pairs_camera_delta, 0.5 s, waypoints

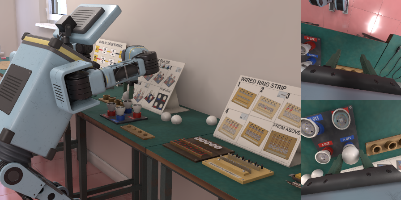R -118 -26 2209, -6 95 30, -54 -29 79, 50. L -351 -77 2283, 0 97 24, -54 -20 82, 60. Base. Camera 603, 1 -97 -24

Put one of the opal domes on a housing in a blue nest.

R: position x=+1 y=+9 z=+1 grip=-2 | L: position x=+0 y=+0 z=+0 | base forward=+0 left=+0 turn_left=+0.0
